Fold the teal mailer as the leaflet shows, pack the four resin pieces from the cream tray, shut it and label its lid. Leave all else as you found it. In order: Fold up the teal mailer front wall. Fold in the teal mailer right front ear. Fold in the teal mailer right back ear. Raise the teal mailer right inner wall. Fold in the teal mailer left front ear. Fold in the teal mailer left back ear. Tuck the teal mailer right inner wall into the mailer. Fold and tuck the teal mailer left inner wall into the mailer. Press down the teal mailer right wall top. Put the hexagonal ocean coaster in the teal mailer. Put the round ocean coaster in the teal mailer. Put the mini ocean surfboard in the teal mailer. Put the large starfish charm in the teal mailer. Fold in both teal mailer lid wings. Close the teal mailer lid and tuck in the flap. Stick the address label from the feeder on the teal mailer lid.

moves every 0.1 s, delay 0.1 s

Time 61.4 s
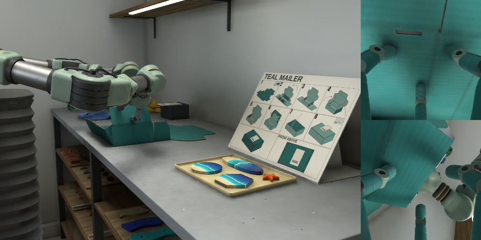C510 R452547590461546580479411541078t500453647i541523646m459523647e441522482 L448578633500600499548501588076t500546647i539477646m461477646e380518653

R503459494499500500500
R504454491495500497500 Li499499502
R503461492491500495500
R503472493487500493500 Lt500499500i500499502
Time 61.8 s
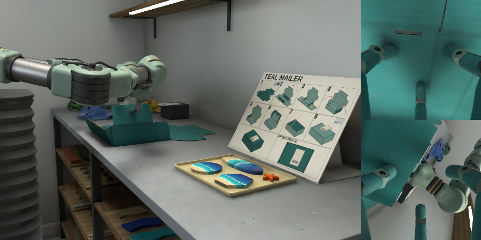C510 R453538588461547579479412542078t500453647i541523646m459523647e441517481 L448578633500600499548501588076t500546647i539477646m461477646e380518653

R501479495485499493500t500504500i496498500m504498500
R490491498481493490500t500505499i494497499m506497499 Lt500499500
R478504500477487489500t500516497i480489496m520489496
R469514504474481487500t500528491i466481486m534481486 Lm494498502
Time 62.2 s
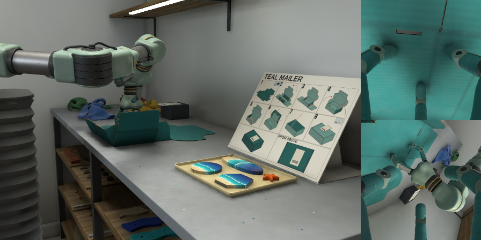C510 R453531585464564568469423556069t500458646i536521646m463521646e444503485 L448578633500600500548501588076t500546647i539477646m460477646e380518653

R465519507473479486500t500498501i503502501m497502501
R465521512472478486500i514508504m486508504 Lt500501500
R466523515472478486500 Lt500501500
R468524517472478486500 Lm494497501
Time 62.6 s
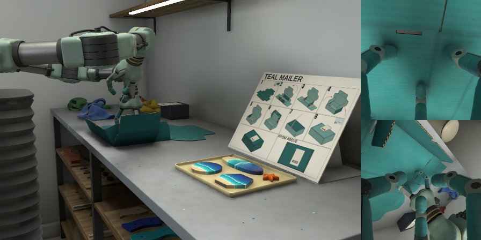C510 R442538587463585537445448566058t500461646i531518646m469518646e446493500 L448578633500600499548501588075t500546647i539477647m461477647e380518653

R470526517473478487500 Li501498501
R472529515474479487500
R476533512477481489500
R481537506484487492500 Li501499502
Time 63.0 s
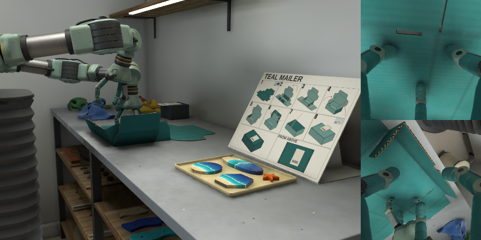C510 R433546591470595506427473562067t500458647i536521646m464521647e444487518 L448578633500600499548501588076t500546647i539477646m460477647e380518653

R486540501
R494547499 Li502499502m494498501
R501551500 Lt500499500
R507544503
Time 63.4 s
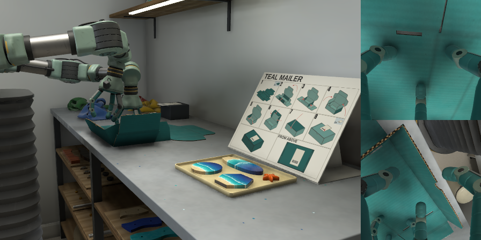C510 R429560592477597489418487556068t500458647i536521646m464521647e443492529 L447578633500600499548501588076t500546647i539477647m460477646e380518653

R512530505 Li503499502
R514518507
R515513507
R515512507 Lt500501500
